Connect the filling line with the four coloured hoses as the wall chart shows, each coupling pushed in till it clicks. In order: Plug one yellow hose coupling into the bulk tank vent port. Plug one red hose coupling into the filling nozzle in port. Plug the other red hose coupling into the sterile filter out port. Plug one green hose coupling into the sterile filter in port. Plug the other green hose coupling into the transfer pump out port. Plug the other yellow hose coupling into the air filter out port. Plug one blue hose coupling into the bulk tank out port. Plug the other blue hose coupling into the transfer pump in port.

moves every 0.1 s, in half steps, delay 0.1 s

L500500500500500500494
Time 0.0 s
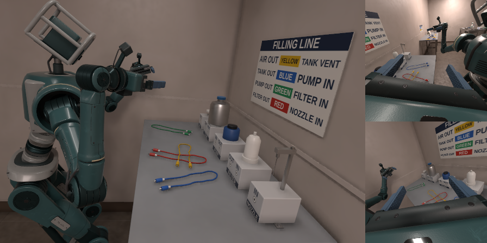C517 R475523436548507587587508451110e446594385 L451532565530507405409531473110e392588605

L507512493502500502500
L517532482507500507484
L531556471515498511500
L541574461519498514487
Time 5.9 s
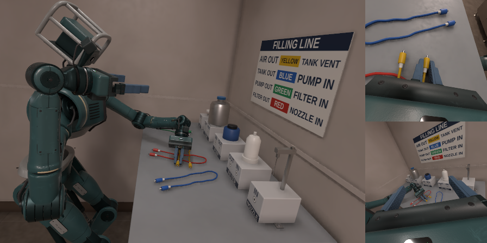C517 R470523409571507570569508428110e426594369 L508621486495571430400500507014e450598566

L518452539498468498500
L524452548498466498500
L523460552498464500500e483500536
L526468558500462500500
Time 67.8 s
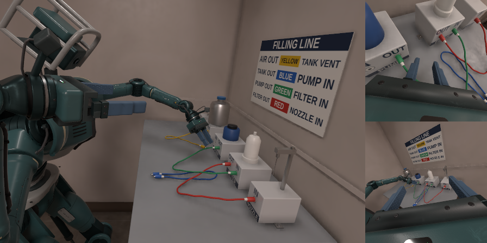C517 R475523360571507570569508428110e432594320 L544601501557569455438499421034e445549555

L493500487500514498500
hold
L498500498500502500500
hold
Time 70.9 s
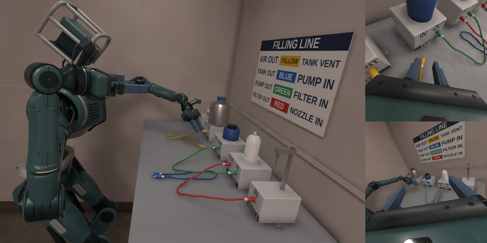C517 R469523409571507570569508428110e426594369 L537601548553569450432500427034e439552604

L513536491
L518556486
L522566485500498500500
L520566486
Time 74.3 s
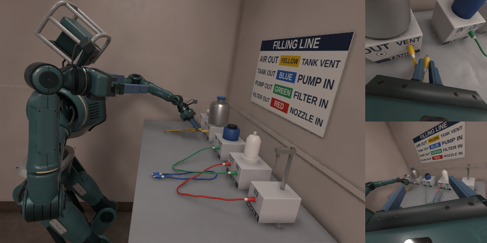C517 R469523409571507570569508428110e426594369 L537606572566569469458500409015e430549611

L490498610502472500500
L488498611502474500500
L487500609500474500500e476500513
L489500608500474500500e477496509
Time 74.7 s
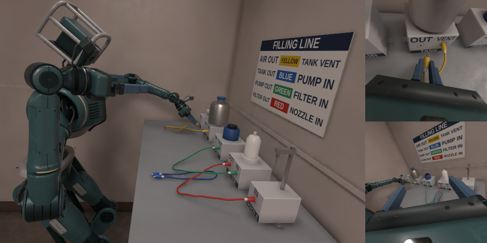C517 R469523409571507570569508428110e426594369 L534605599572568485480500402015e422550615

L493502606500474500500
L496506601500476502500
L505514593502476502500
L512520581502478500500
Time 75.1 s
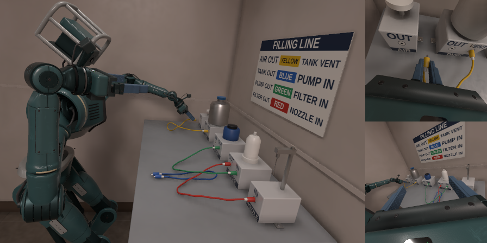C517 R469523409571507570569508428110e426594368 L532606621573569499499500400015e419550617

L516518560500484500500
L512514540500490500500
L508508519502494500500
hold
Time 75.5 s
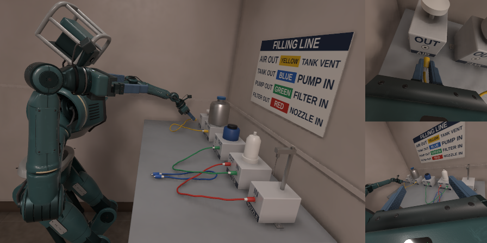C517 R469523409571507570569508428110e426594368 L534609634572569507511500401015e424553615

L500500502
hold
hold
hold
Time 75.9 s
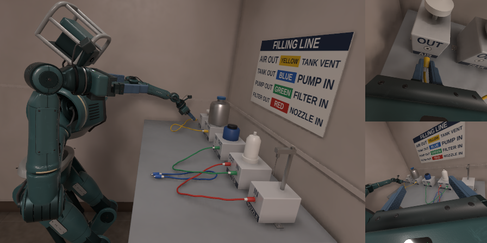C517 R469523409571507570569508428110e426594368 L535610636572569509512501401015e424554614

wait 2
L507500503
L515500505
L517502503
L515502503
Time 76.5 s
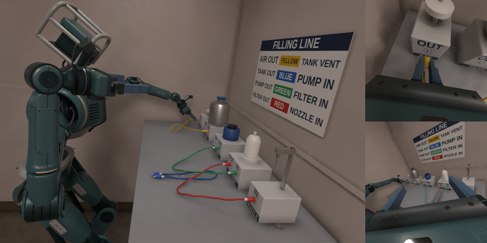C517 R469523409571507570569508428110e426594368 L537610637572569509512500401015e426554613

L515502503
L515500503
L515500501
L515500501
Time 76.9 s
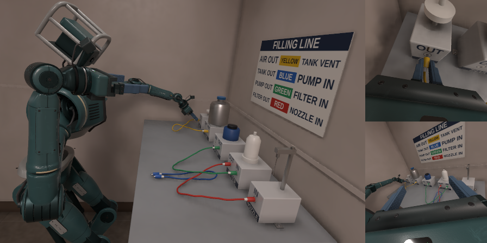C517 R469523409571507570569508428110e426594368 L540610637572569509512501401015e430556611

L519500502
L521500502500502498500
L521500502
L521498502
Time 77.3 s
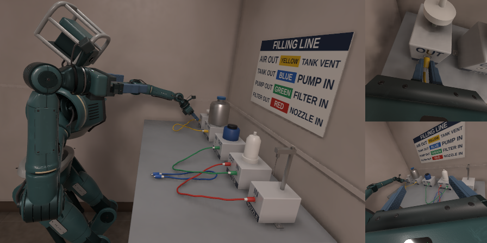C517 R469523409571507570569508428110e426594368 L541610638571570508511500401015e433557609

hold
hold
L504498499
L496498499
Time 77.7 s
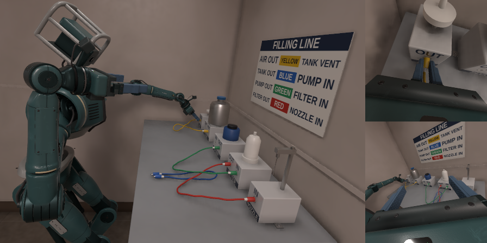C517 R469523409571507570569508428110e426594368 L542610638571570508512500401015e434558608

hold
L495498497
L495498497500500500500
hold
